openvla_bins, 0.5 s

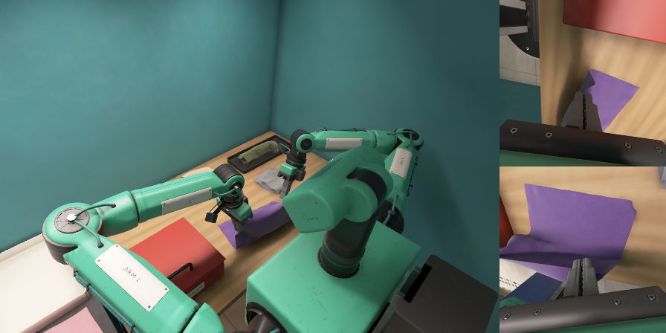R 123 104 1055, -27 92 29, 57 -9 82, 3. L -35 194 930, 12 76 64, -69 -40 60, 2. Base. Camera 841, 3 -79 -61

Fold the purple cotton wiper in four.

123 125 145 128 167 136 7 112 117 152 113 144 130 6 128 128 128
